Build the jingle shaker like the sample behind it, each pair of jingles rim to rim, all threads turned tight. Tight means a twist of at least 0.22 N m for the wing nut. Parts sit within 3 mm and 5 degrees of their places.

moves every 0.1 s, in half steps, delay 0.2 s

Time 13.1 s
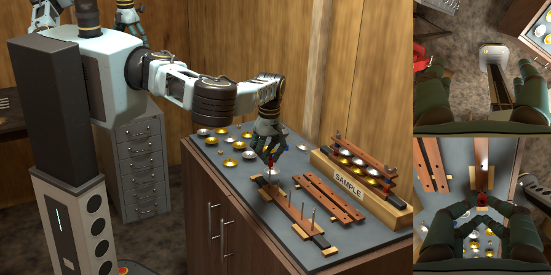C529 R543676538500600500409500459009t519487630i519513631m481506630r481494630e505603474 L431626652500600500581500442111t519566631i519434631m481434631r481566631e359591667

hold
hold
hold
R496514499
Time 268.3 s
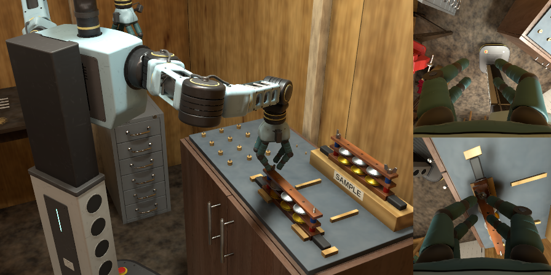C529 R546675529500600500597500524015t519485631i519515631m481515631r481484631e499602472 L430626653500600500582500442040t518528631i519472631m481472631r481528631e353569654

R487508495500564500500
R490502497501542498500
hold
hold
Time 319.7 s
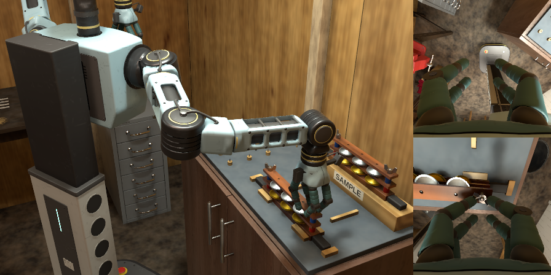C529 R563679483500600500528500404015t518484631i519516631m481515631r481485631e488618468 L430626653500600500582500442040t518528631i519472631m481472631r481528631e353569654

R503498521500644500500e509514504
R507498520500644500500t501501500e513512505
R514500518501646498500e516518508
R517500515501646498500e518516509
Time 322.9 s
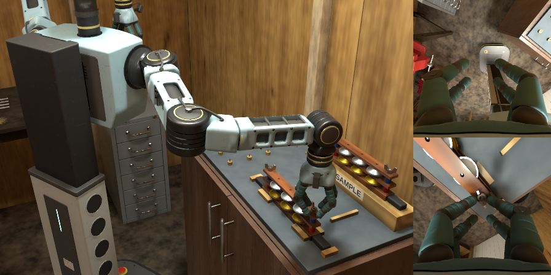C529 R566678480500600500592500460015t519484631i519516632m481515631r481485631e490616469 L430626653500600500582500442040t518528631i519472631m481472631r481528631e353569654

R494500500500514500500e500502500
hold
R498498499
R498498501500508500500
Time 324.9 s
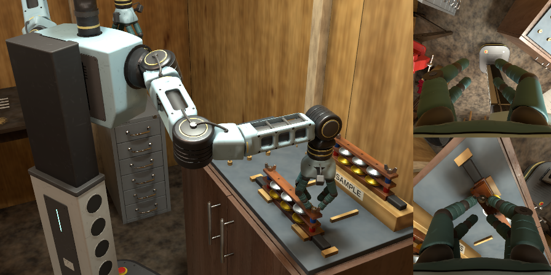C529 R569679488500600500407500536016t518485631i519516631m481515631r481485631e494626472 L430626653500600500582500442040t518528631i519472631m481472631r481528631e353569654

R503492497500546500500e505504503
R490488506500452500500e495490495
R480482511500386500500e488484491
R477478508500362500500t500499500e484484490
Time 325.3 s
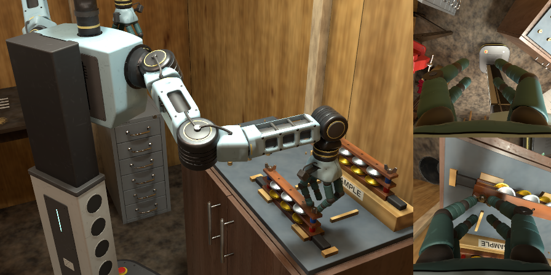C529 R571678488500600500426500568014t519485631i519515631m481515631r481485631e495627473 L430626653500600500582500442040t518528631i519472631m481472631r481528631e353569654

R476478504500356500500i500501501e482482489
R475484500500356500500e480482489
R474490495500356500500e478482488
R476494490500356500500e478486490
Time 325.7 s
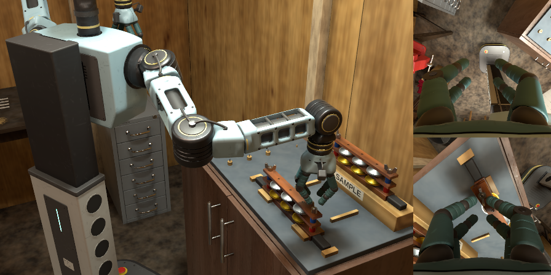C529 R567675489500600500401500488014t519484631i519515631m481515631r481485631e492624471 L430626653500600500582500442040t518528631i519472631m481472631r481528631e353568654

R479498486500356500500e480484491
R484498483500356500500e484484492
R487498478500356500500e487482493
R493498478500356500500e489488495
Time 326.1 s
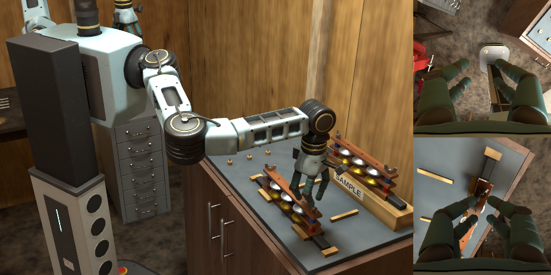C529 R563674487500600500447500415015t519484631i519516631m481515631r481485631e489621469 L430626653500600500582500442040t518528631i519472631m481472631r481528631e353569654

R496498476500356500500e495486497
R502500478500356500500e501486498
R508504479500356500500e506488500
R511508482500356500500e514488502
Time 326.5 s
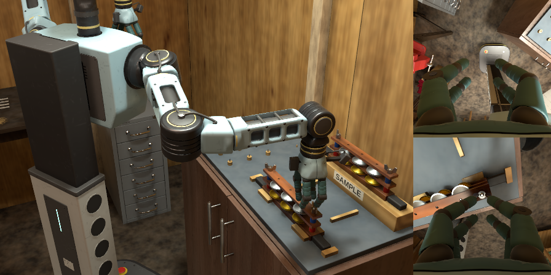C529 R563674482500600500532500405015t519484631i519516631m481515631r481485631e488618468 L430626653500600500582500442040t518528631i519472631m481472631r481528631e353569654

R514514485498356499500e514494504
R515518489498372499500e515496504
R505518497500454500500e508500502
R491514504500548500500e496506499
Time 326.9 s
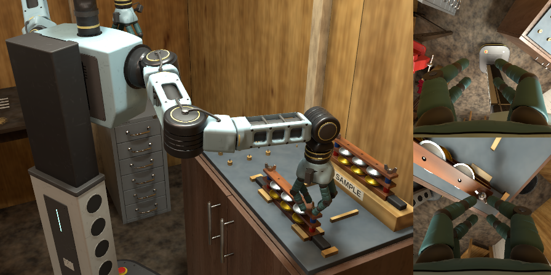C529 R565676480500600500589500455015t519484631i519516631m481515631r481485631e489617468 L430626653500600500582500442040t518528631i519472631m481472631r481528631e353568654

R481506509501614498500e482514497
R480502513501638498500e484514498
R483500518501644498500e488514499
R488500522500644500500e496514501
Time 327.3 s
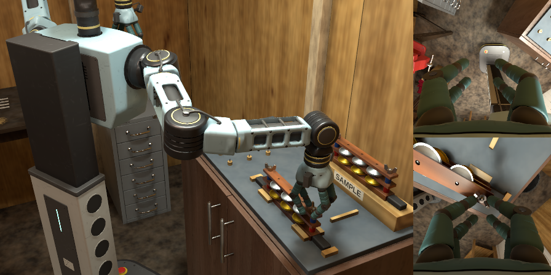C529 R564679481500600500566500425015t519484631i519516631m481515631r481485631e488618468 L430626653500600500582500442040t518528631i519472631m481472631r481528631e353568654

R494498523500644500500e499514502
R498498522500644500500e505518505
R503498521502644501500e507518506
R507500520501644498500t500501500i500499499e513516507
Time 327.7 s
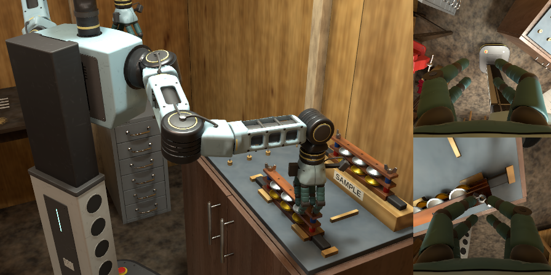C529 R563679484500600500495500400016t519484631i519516632m481515631r481485631e488620469 L430626653500600500582500442040t518528631i519472631m481472631r481528631e353569654

R512500518500644500500e516516508
R517498515500644500500e520516509
R520498509500646500500e522514510
R521498506501646498500e520518511
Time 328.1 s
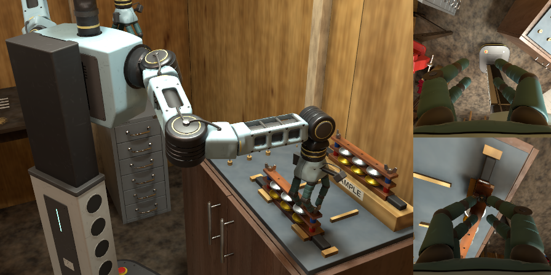C529 R565679488500600500413500450016t518484631i519516631m481515631r481485631e491624470 L430626653500600500582500442040t518528631i519472631m481472631r481528631e353569654

R520498501501644498500e520516511
R520498495501644498500e518516511
R517498490500644500500i500498500e518514511
R514498487500628500500e514514510
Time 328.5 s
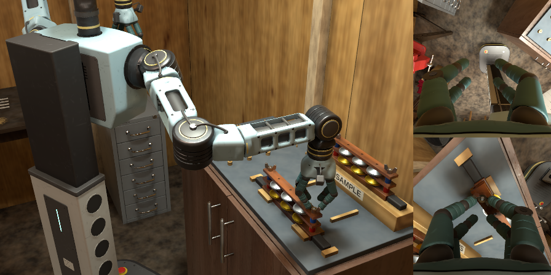C529 R569679489500600500403500526016t518484631i519516631m481515631r481485631e493626472 L430626653500600500582500442040t518528631i519472631m481472631r481528631e353569654

R503494497500546500500e505504503
R490488506500452500500
R482482512500386500500t500501500i500497499e488484491
R477478508500362500500i500498499e484484490
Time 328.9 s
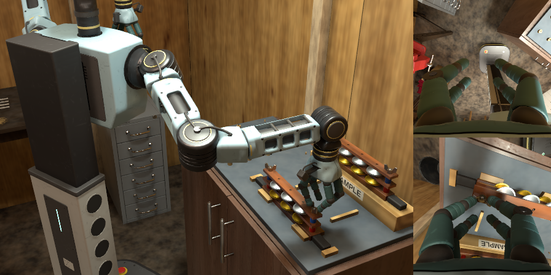C529 R571679487500600500432500573016t518484631i519516631m481515631r481485631e496628473 L430626653500600500582500442040t518528631i519472631m481472631r481528631e353569654

R474480506500356500500i500501500e482484489
R473482499500356500500t500499500i500501500e480482489
R474490495500356500500e478482488
R478494490500356500500e480486491
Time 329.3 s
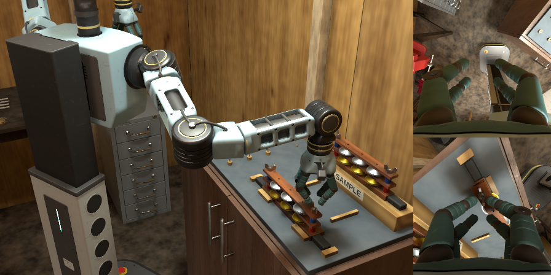C529 R567675489500600500401500488014t518485631i519515631m481515631r481485631e492625471 L430626653500600500582500442040t518528631i519472631m481472631r481528631e353569654

R479498484500356500500e480486491
R484498481500356500500e484484492
R487498480500356500500e487482493
R492498477500356500500e493482494
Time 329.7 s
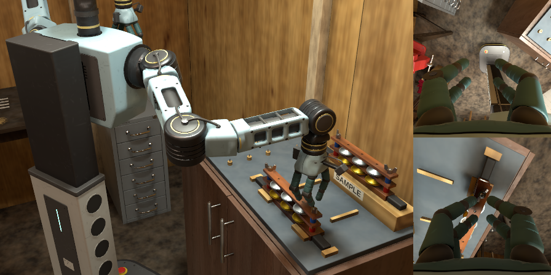C529 R564675487500600500438500422015t518484631i519515631m481515631r481485631e490623470 L430626653500600500582500442040t518528631i519472631m481472631r481528631e353568654

R498498477500356500500e493486496
R502500478500356500500e501486498
R508502479500356500500e506488500
R511508482500356500500e510488501
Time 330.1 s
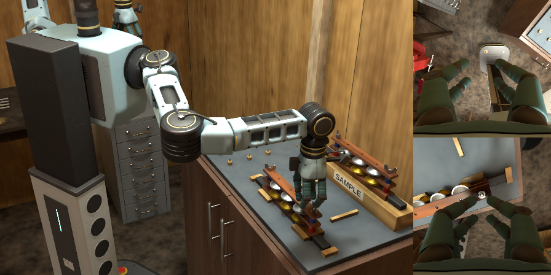C529 R563674483500600500522500402015t518484631i519515631m481515631r481485631e488620468 L430626653500600500582500442040t518528631i519472631m481472631r481528631e353569654

R514514485500356500500e518490503
R515518489498372499500e514496504
R505518495498454499500
R493514504501540498500
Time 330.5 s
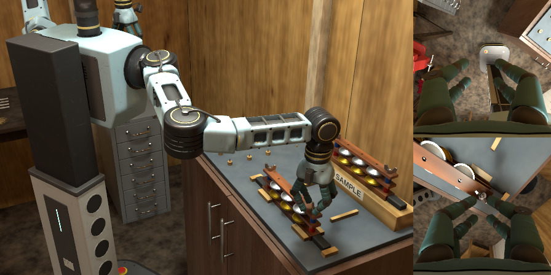C529 R565676480500600500589500455015t518484631i519515631m481515631r481485631e489617468 L430626653500600500582500442040t518528631i519472631m481472631r481528631e353569654

R488508505501564498500
R489502503500542500500
hold
hold
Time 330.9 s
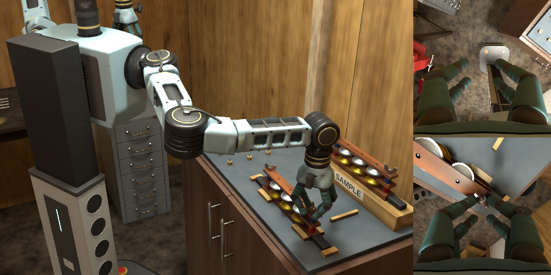C529 R565679480500600500583500445015t518484631i519515631m481515631r481485631e489617469 L430626653500600500582500442040t518528631i519472631m481472631r481528631e353569654

hold
R493498504501538498500e492514500
R489498510501578498500
R486498513500604500500e490512499
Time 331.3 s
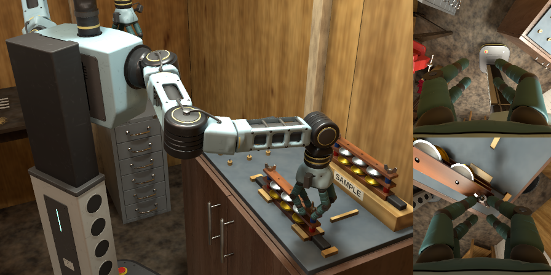C529 R564679480500600500579500439015t518484631i519515631m481515631r481485631e489618469 L430626653500600500582500442040t518528631i519472631m481472631r481528631e353569654

R488498515500608500500e494512500
R492498514500598500500e496512501
R495498513500586500500t500501500e498512501
R495498511500576500500e499510502
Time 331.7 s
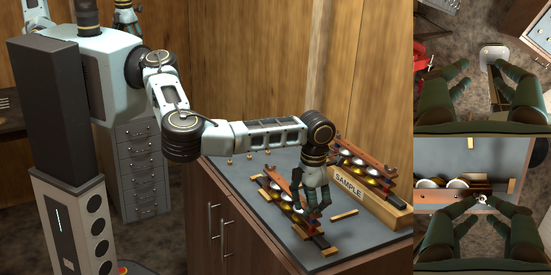C529 R563679483500600500528500404016t518484631i519516631m481515631r481485631e488620469 L430626653500600500582500442040t518528631i519472631m481472631r481528631e353569654

R497498512500572500500i500499500e501508502
R499498512500570500500e501508502
R499498510501570498500t501501500e503508503
R501498511501570498500e503508503
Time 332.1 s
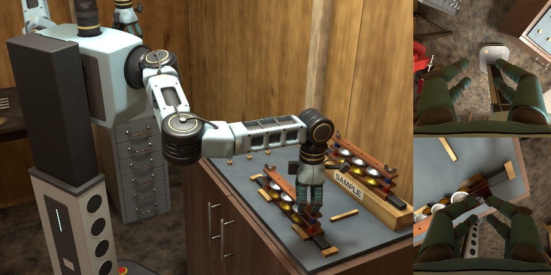C529 R563679485500600500482500402016t518484631i519516631m481515631r481485631e488622469 L430626653500600500582500442040t518528631i519472631m481472631r481528631e353569654

R501498511500570500500e505508503
R504498509500570500500e507508504
R504498509500570500500t500502499e507510504
R506498508500570500500i500498500e507510504
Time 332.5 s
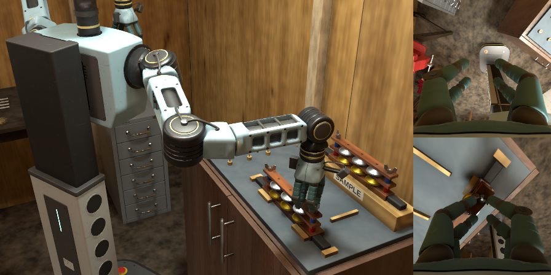C529 R564679487500600500443500418016t519484632i519516631m481515631r481485631e489623470 L430626653500600500582500442040t518528631i519472631m481472631r481528631e353568654

R506498508500570500500e509508504
R507498506500570500500e509506504
R507498506501570498500e509506504
R507498504501570498500t501502499i500497499e509512506
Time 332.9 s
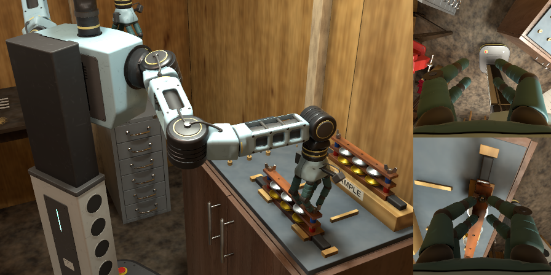C529 R565679488500600500417500445016t518484631i519517632m481515631r481485631e490625470 L430626653500600500582500442040t518528631i519472631m481472631r481528631e353569654

R507498504501572498500
R510498503500572500500
R508498502500570500500
R508498500500570500500t502503499e511510507
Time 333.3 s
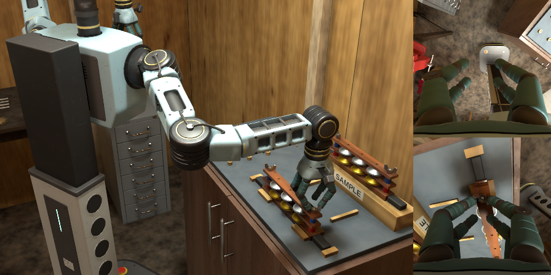C529 R567679489500600500401500485017t518484631i519516632m481515631r481485631e492626471 L430626653500600500582500442040t518528631i519472631m481472631r481528631e353568654

R508498500500568500500i500496499e511512507
R506498500500556500500e507512506
R504498499501540498500
R502498499501530498500t502504500
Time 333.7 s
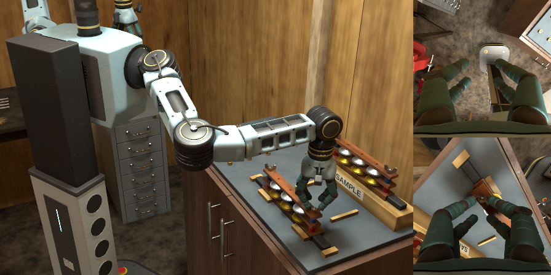C529 R569679489500600500404500526017t518483631i519517632m481515631r481485631e494627472 L430626653500600500582500442040t518528631i519472631m481472631r481528631e353568654

R501498498500526500500
R502498499500526500500t502505499i500495498
R498498501500494500500
Ri500494498
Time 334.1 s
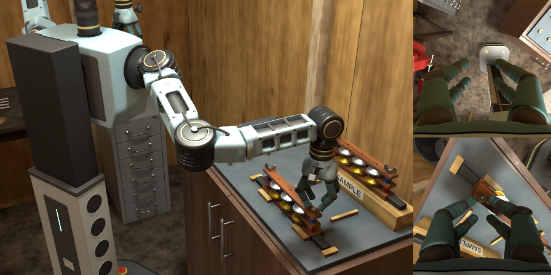C529 R569679488500600500410500544017t518484632i519517632m481515631r481485631e494628473 L430626653500600500582500442040t518528631i519472631m481472631r481528631e353569654

hold
Rt501504498
Ri500493498
R496498501500490500500t500494499i500502498m500509500r500491500
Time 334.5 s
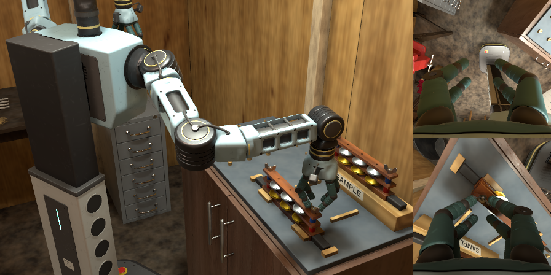C529 R569679488500600500408500539016t519485631i519517631m481515631r481485631e495627472 L430626653500600500582500442040t518528631i519472631m481472631r481528631e353569654

R489498501500462500500t500479499i500517499m500521500r500479500e492502498
R485496502501436498500t500474499i500523499m500522500r500479500e489498495
R485492502501426498500t500480499i500521499e487496495
R485484500498434499500t499493500i500510500r500492499e491490494
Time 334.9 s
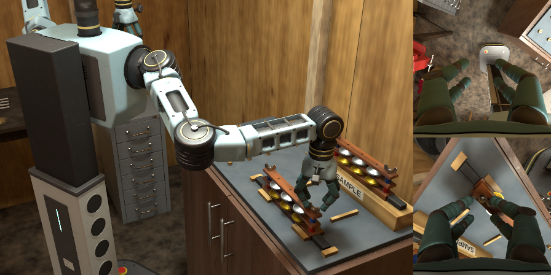C529 R569679489500600500404500526035t519473631i519524631m481527632r481473632e494627472 L430626653500600500582500442040t518528631i519472631m481472631r481528631e353569654

R490476499498452499500t499500501
R492466498500470500500
R494456498t500502501e500474494
R490444497500502500500t500501500e498466491
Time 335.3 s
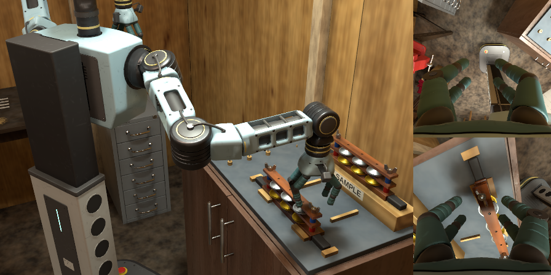C529 R567676489501600500401501489062t519461631i519539631m481538631r481462631e492626471 L430626653500600500582500442040t518528631i519472631m481472631r481528631e353569654

R479428492500526500500e487452486
R460420485500548500500e470442482
R437430473500564500500e443450479
R424448468500568500500
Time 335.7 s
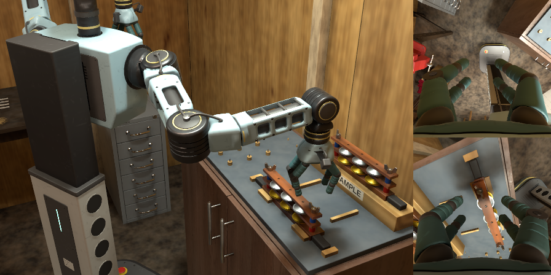C529 R565666488501600500400501494060t518462631i519539631m481538631r481462631e491620470 L430626653500600500582500442040t518528631i519472631m481472631r481528631e353569654

R428468469502560501500
R446482476502544501500
R469494486501526502500
hold
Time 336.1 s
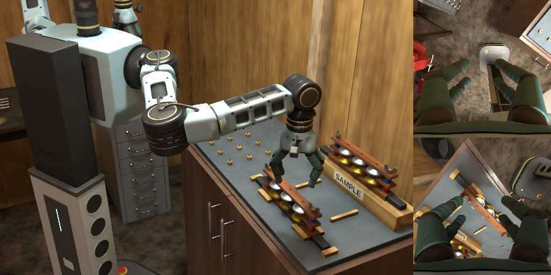C529 R553657483501600500405501532060t518462631i519539631m481538631r481462631e480614466 L429626653500600500582500442040t518528631i519472631m481472631r481528631e353568654

hold
hold
hold
hold
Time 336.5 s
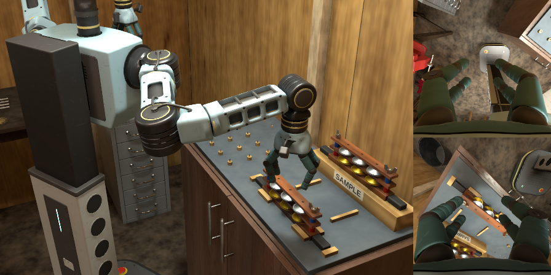C529 R551657482500600500408500539060t518462631i519539631m481538631r481462631e476614466 L430626653500600500582500442040t518528631i519472631m481472631r481528631e353568654

hold
hold
hold
hold
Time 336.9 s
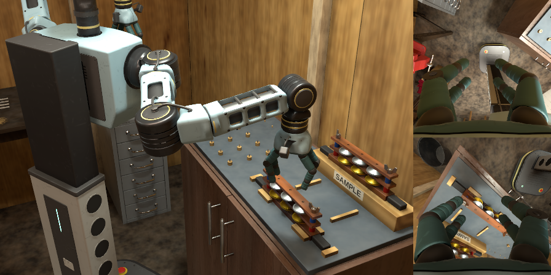C529 R550657482500600500408500539060t518462631i519539631m481538631r481462631e477614466 L430626653500600500582500442040t518528631i519472631m481472631r481528631e353569654

hold
hold
hold
hold
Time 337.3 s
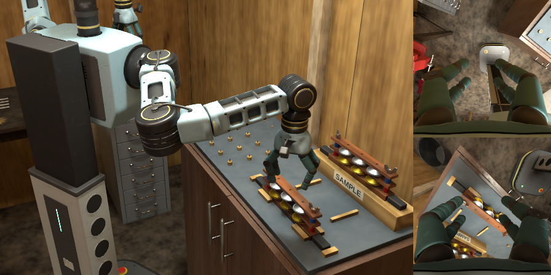C529 R550657482500600500408500539060t518462631i519539631m481538631r481462631e477614466 L430626653500600500582500442040t518528631i519472631m481472631r481528631e353569654

done
